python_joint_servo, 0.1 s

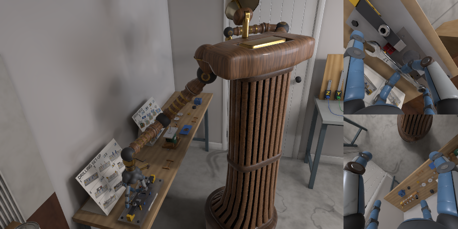R joints 62 104 -78 131 109 -90 25, 498 -230 531, 0 0 -100, 71 71 -1, 195, tips 0 -110 179, 109 0 179, 0 109 179, -109 0 179. L joints 49 42 81 87 -42 -94 -83, 4 832 72, 0 0 -100, -67 -75 0, 11, tips 0 15 162, 128 0 172, 0 -16 163, -119 0 176. Torso joints 527. Base. Camera -1193 1048 1195, 82 -35 -46, -43 -90 -8
right.servo_j([1.088, 1.820, -1.354, 2.283, 1.898, -1.571, 0.436])
right.gripper.move(0.195)
right.move_thumb(0.000, -0.110, 0.179)
right.move_index(0.109, 0.000, 0.179)
right.move_middle(0.000, 0.109, 0.179)
right.move_ring(-0.109, 0.000, 0.179)
left.servo_j([0.853, 0.739, 1.419, 1.526, -0.729, -1.638, -1.440])
left.gripper.move(0.011)
left.move_thumb(0.000, 0.015, 0.162)
left.move_index(0.128, 0.000, 0.172)
left.move_middle(0.000, -0.016, 0.163)
left.move_ring(-0.119, 0.000, 0.176)
torso.move(0.527)
base.move(0.000, 0.000, 0.000)

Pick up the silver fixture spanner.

left.servo_j([0.854, 0.735, 1.415, 1.522, -0.726, -1.637, -1.453])
left.gripper.move(0.000)
left.move_thumb(0.000, 0.012, 0.160)
left.move_index(0.129, 0.000, 0.171)
left.move_middle(0.000, -0.010, 0.159)
left.move_ring(-0.116, 0.000, 0.177)
